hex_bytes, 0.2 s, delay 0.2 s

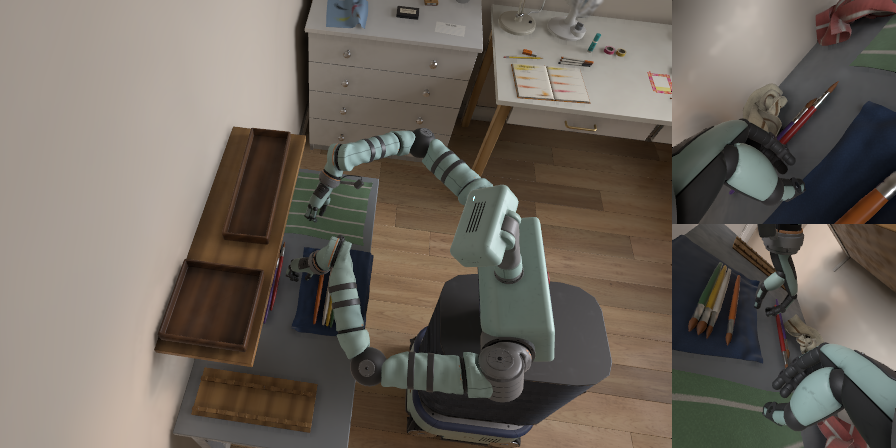R -9 1244 856, -5 100 -5, -68 -7 -73, 16, tips 13 25 104, 18 53 105, 4 54 106. L -50 1275 665, 0 100 0, 99 -1 -13, 16, tips 12 -25 105, 18 -54 105, 3 -53 105. Base. Camera 2111, 3 83 55, 100 -4 0

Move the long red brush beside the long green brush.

800800800800800800CCA80080080080080080080080080081E6DA81B80E7F87ECCB4800800800800800800800800800800800800
